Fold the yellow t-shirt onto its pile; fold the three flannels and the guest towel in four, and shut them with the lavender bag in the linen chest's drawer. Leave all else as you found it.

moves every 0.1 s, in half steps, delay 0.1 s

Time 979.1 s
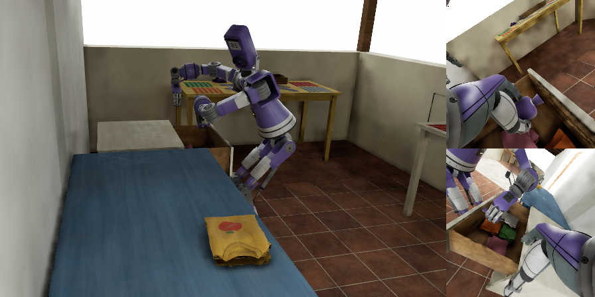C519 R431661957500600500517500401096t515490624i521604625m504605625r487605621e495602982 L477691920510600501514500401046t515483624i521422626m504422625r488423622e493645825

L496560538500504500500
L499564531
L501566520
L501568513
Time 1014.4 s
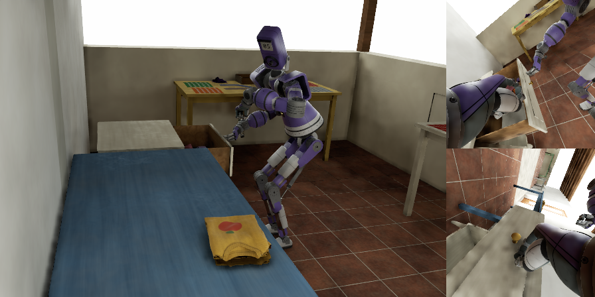C519 R514714914408531476525500403000t515542624i522551626m504550625r487551621e615666969 L539658829500600499543499410000t533422594i529390621m506460564r490462559e601615757

R500500500500500500500
hold
R500500500
hold
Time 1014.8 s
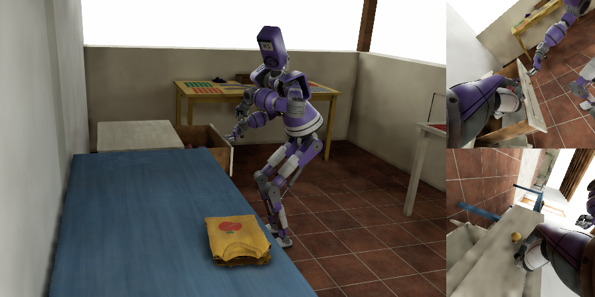C519 R514714914408531476525500403000t515542624i522551626m504550625r487551621e615666969 L539658829500600499543499410000t533422594i529390621m506460564r490462559e601615757

R496500499
R492500497
R489500498
R488500497
R488500497
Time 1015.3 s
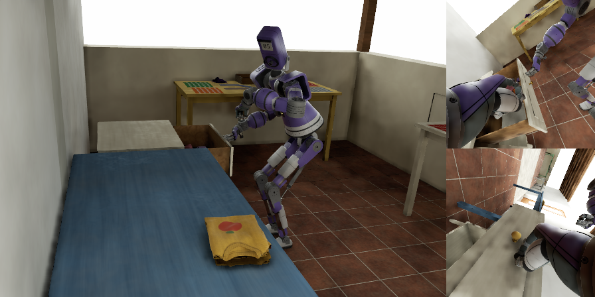C519 R512714914408531476525500403000t515542624i522551626m504550625r487551621e613667969 L539658829500600499543499410000t533422594i529390621m506460564r490462559e601615757

R489500498
R489500498
R489500495
R489500495
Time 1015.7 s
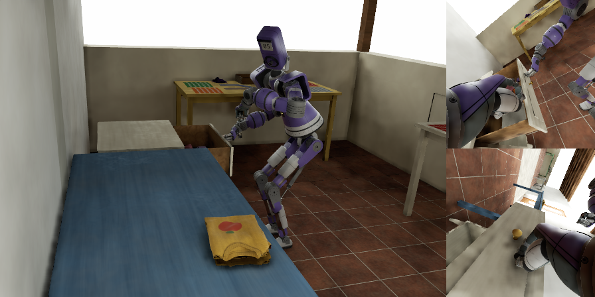C519 R510714913408531476525500403000t515542624i522551626m504550625r487551621e611667969 L539658829500600499543499410000t533422594i529390621m506460564r490462559e601615757

R502500501r500501501
R502500504500500500500
hold
hold
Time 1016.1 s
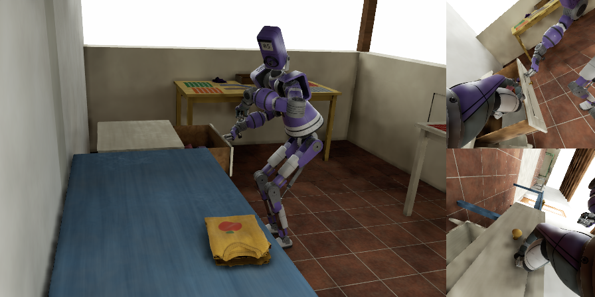C519 R510714913408531476526500403000t515542624i522551626m504550625r488551621e611667969 L539658829500600499543499410000t533422594i529390621m506460564r490462559e601615757

hold
hold
R492500497
R485500497
R474500495
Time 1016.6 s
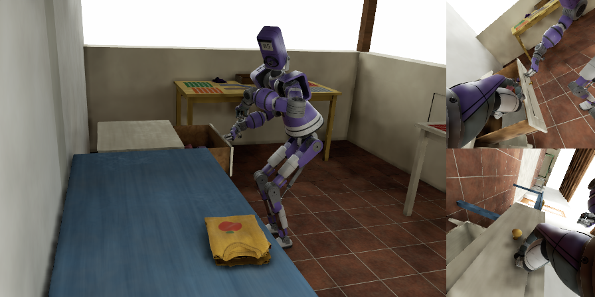C519 R510714912408531475526500403000t515542624i522551626m504550625r488549620e610668969 L539658829500600499543499410000t533422594i529390621m506460564r490462559e601615757

R463500495t501504499i499497499
R452500492
R451500491
R451500491i500497499
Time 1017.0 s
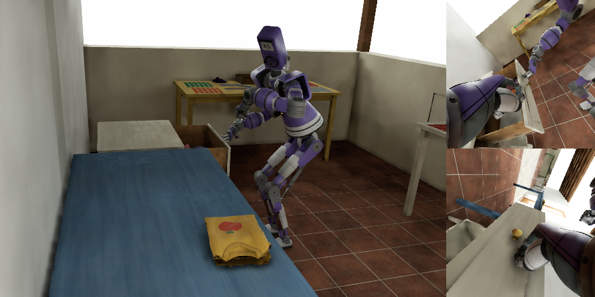C519 R503714910408530475526500404000t515542624i521551626m504549624r488549620e604670970 L539658829500600499543499410000t533422594i529390621m506460564r490462559e601615757

R451500491
R449500490
R449500490
R449500490
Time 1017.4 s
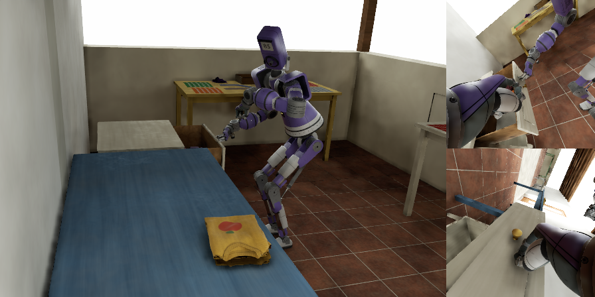C519 R495714908408530475526500404000t515542624i521551626m504549624r488548620e596672969 L539658829500600499543499410000t533422594i529390621m506460564r490462559e601615757

R449500490t500503499
R451500491
R451500491
R449500490
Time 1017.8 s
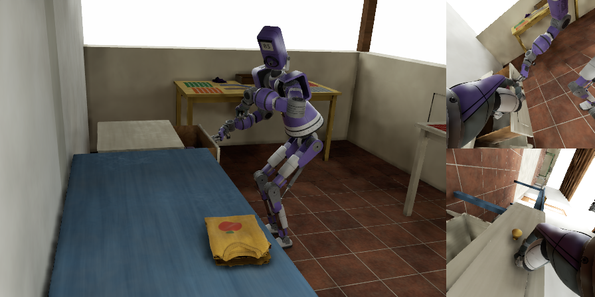C519 R487714906408530475526500403000t515542624i521551626m504549624r488548620e588674968 L539658829500600499543499410000t533422594i529390621m506460564r490462559e601615757

R449500490
R449500490
R451500491
R451500491
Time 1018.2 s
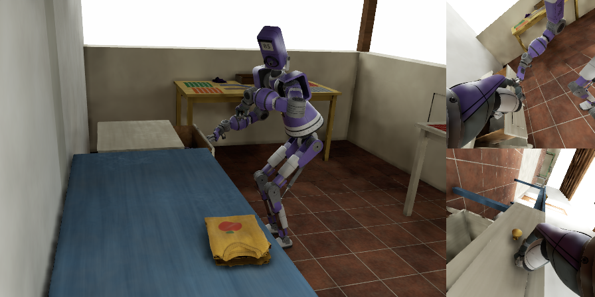C519 R480714904408530475526500403000t515542624i521551626m504549624r488548620e582675967 L539658829500600499543499410000t533422594i529390621m506460564r490462559e601615757

R449500490
R449500490
R451500491e459506478
R451500491
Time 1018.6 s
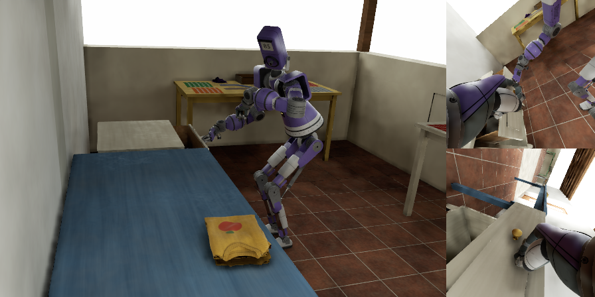C519 R472714902408530475526500404000t515542624i521551626m504549624r488548620e574676964 L539658829500600499543499410000t533422594i529390621m506460564r490462559e601615757

R449500490t501504499
R449500490
R449502490
R449502490
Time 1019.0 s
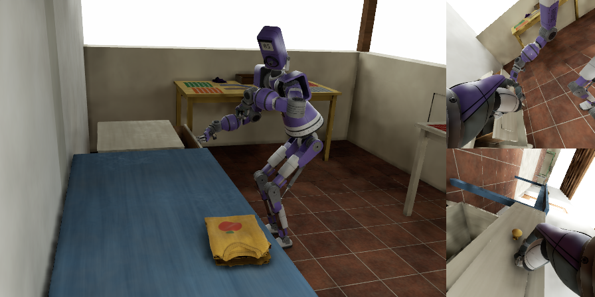C519 R463714899408530475526500404000t515542624i521551626m504549624r488548620e565677958 L539658829500600499543499410000t533422594i529390621m506460564r490462559e601615757

R449500490
R452500490
R451500491
R451500491
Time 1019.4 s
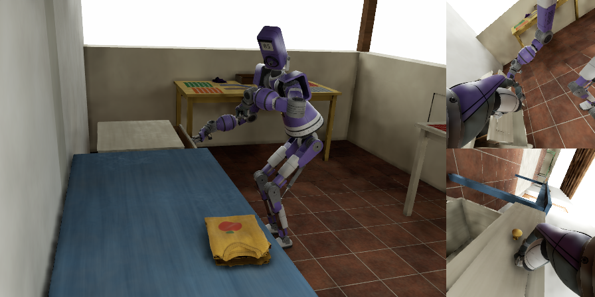C519 R454714897408530475526500404000t515542624i521551626m504549624r488548620e558676954 L539658829500600499543499410000t533422594i529390621m506460564r490462559e601615757

R452500490t500503499
R453500491
R458502491
R464502493
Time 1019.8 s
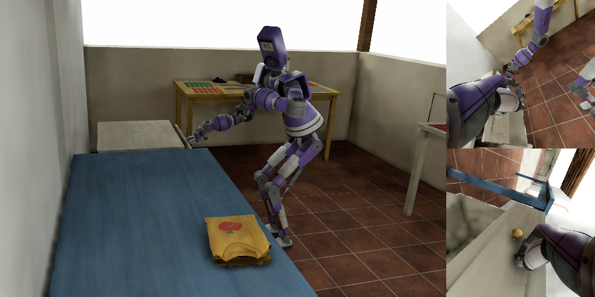C519 R447714895408530475526500403000t515542624i521551626m504549624r488548620e551675949 L539658829500600499543499410000t533422594i529390621m506460564r490462559e601615757

R472500496
R479500498
hold
hold
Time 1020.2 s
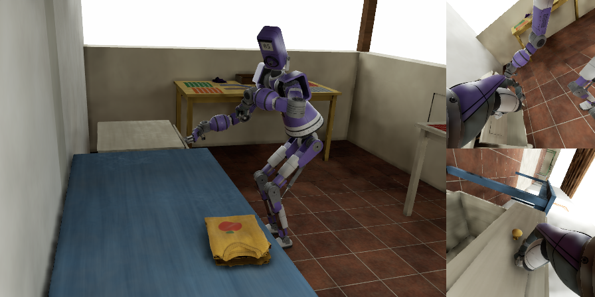C519 R444714894408530475526500403000t515542624i521551626m504549624r488548619e548674947 L539658829500600499543499410000t533422594i529390621m506460564r490462559e601616757

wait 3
R487498501
R486498500
R481498499
R479498498
R479498498
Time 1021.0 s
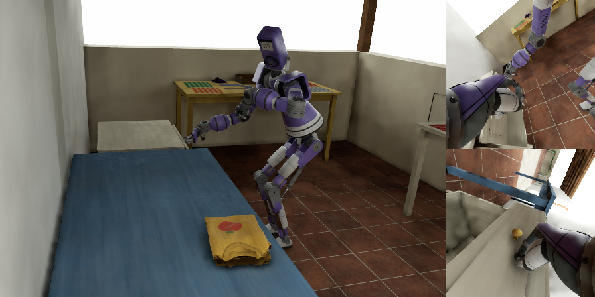C519 R444714894408530475526500403000t515542624i521551626m504549624r488548620e547674947 L539658829500600499543499410000t533422594i529390621m506460564r490462559e601616757

R479498498
R479498498501502498500
R479498498t501504499
R479498498
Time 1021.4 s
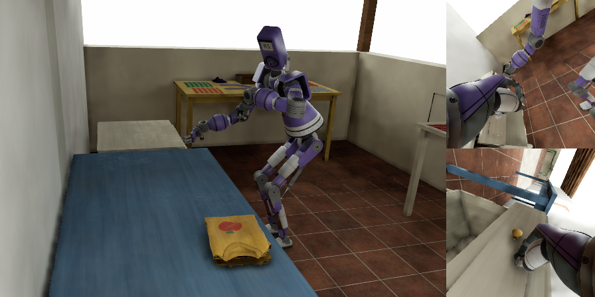C519 R442714893408531475526500403000t515542624i521551626m504549624r488548620e545673945 L539658829500600499543499410000t533422594i529390621m506460564r490462559e601616757

R479500498
R479500498
R479498498
R481498499t500503499
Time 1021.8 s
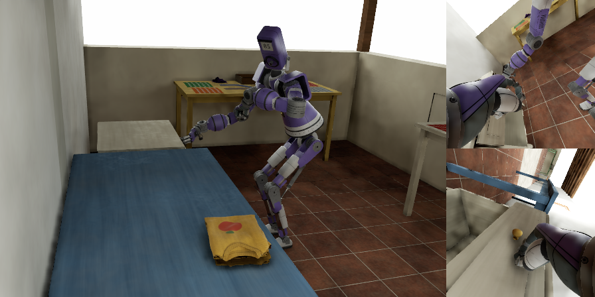C519 R440714893408531476526501403000t515542624i521551626m504549624r488548620e543672944 L539658829500600499543499410000t533422594i529390621m506460564r490462559e601615757

R478500500
R478500500
R478500500
R481498499
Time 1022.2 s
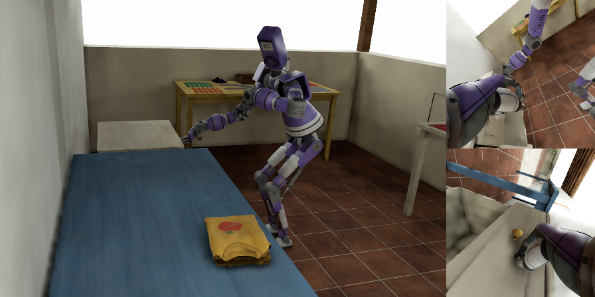C519 R437714892408530475526501403000t514542624i521551626m504550624r488549620e541671942 L539658829500600499543499410000t533422594i529390621m506460564r490462559e601615757

R481498499
R481500499
R479500498
R479500498
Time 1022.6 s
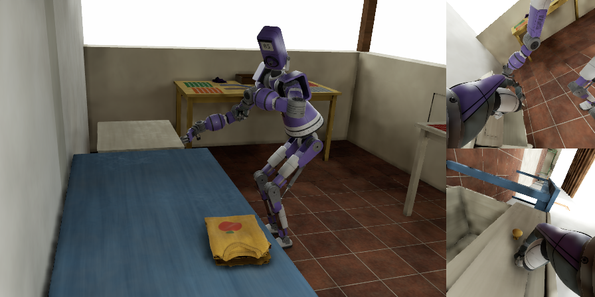C519 R436714892408530475526501403000t514542624i521551626m504550624r488549620e539670940 L539658829500600499543499410000t533422594i529390621m506460564r490462559e601615757

R479500498
R481500499
R481500499
R481500499
